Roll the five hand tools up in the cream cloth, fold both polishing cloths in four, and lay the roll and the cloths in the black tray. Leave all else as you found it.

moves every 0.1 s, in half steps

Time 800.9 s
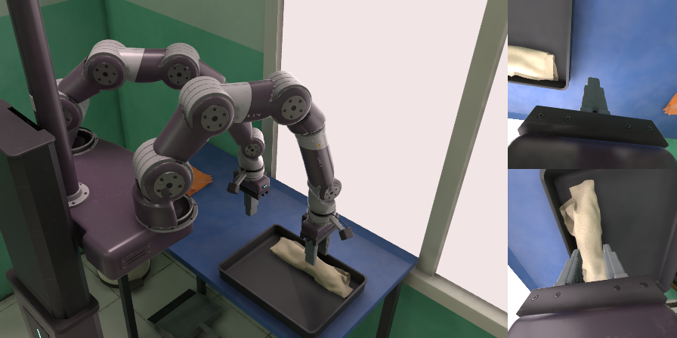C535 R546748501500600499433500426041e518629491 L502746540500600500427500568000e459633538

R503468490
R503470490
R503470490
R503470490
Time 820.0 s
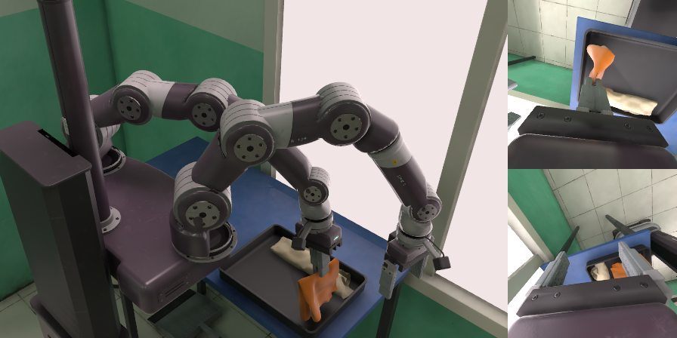C535 R586725457500600500420500439093e540616453 L543730468513598489428517567005e481633492

hold
hold
hold
hold
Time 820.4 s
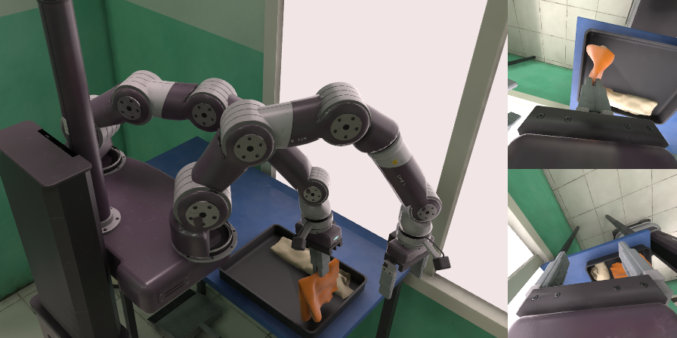C535 R586725457500600500420500439093e540616453 L543730468513598489428517567005e481633492

L497502500
L499508498
L499516498
L499522498498502501500
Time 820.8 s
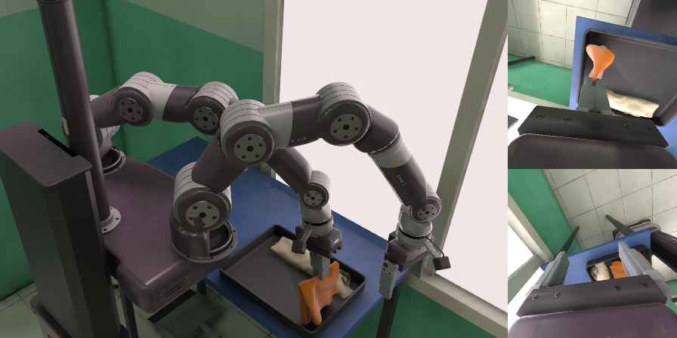C535 R586725457500600500420500439093e540616453 L543733468513599488428517567005e482635492

L494524502
L489524509499500498500
L486522511
L486522511498500497500
